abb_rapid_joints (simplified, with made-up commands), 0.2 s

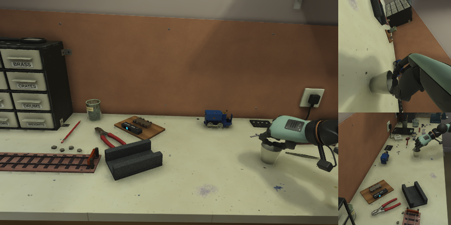R joints 36 -4 101 -69 -31 -32, 445 -30 60, 61 -10 -79, 47 84 26, 0, tips 15 40 108, 21 51 110, 5 45 62, -12 43 56, -28 39 51. Torso joints 498. Camera -118 316 414, 91 -4 -42, -2 -100 5
MoveAbsJ [36.4,-3.8,101.0,-69.2,-31.3,-31.8], v10, fine, tool0;
g_MoveTo 0.0;
Set_thumb [15.4,40.2,108.4];
Set_index [21.2,51.4,109.7];
Set_middle [5.0,45.0,62.4];
Set_ring [-11.8,43.0,55.6];
Set_little [-27.6,39.3,51.0];
Set_torso [498.3];

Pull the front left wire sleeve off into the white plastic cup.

MoveAbsJ [36.3,-3.7,101.2,-69.4,-31.4,-31.5], v10, fine, tool0;
g_MoveTo 0.2;
Set_thumb [16.5,45.7,105.5];
Set_index [21.3,46.1,106.3];
Set_middle [5.0,45.0,62.3];
Set_ring [-11.6,42.6,55.9];
Set_little [-27.4,39.4,50.9];
